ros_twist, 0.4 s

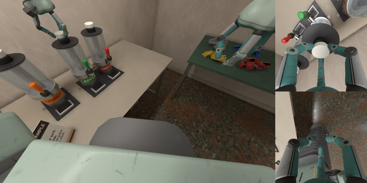R 383 -251 1213, 0 0 -100, -82 -58 0, 32, tips 0 -24 147, 21 12 146, -21 12 146. L 568 451 1188, 10 2 -99, -72 69 -6, 44, tips 0 28 146, 27 -16 145, -26 -15 146. Base. Camera 99 8 1390, 58 6 -81, 10 -100 0

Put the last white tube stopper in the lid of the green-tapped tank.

right_twist: {linear: {x: -0.003, y: -0.003, z: 0.000}, angular: {x: 0.00, y: 0.00, z: 0.00}}
right_gripper: {position: 0.032}
right_thumb: {thumb_x: 0.000, thumb_y: 0.000, thumb_z: 0.000}
right_index: {index_x: 0.000, index_y: 0.000, index_z: 0.000}
right_middle: {middle_x: 0.000, middle_y: 0.000, middle_z: 0.000}
left_twist: {linear: {x: -0.003, y: -0.003, z: -0.048}, angular: {x: 0.00, y: 0.00, z: 0.00}}
left_gripper: {position: 0.027}
left_thumb: {thumb_x: -0.003, thumb_y: -0.043, thumb_z: -0.035}
left_index: {index_x: -0.044, index_y: 0.024, index_z: -0.053}
left_middle: {middle_x: 0.044, middle_y: 0.027, middle_z: -0.062}
cmd_vel: {linear: {x: 0.000, y: 0.000}, angular: {z: 0.000}}
